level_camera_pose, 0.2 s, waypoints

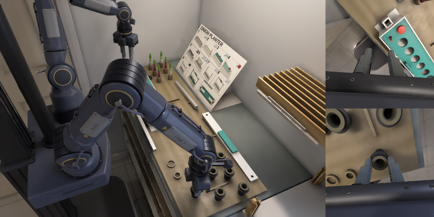R 119 789 425, 0 100 0, 13 0 -99, 31. L -176 640 1057, -1 100 0, 91 0 -40, 32. Base. Camera 854, 0 69 73, 100 0 0
R530697356500600500513500401031 L456660514499600500591500460032 B500500500

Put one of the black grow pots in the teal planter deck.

R529693357500600500513500401000
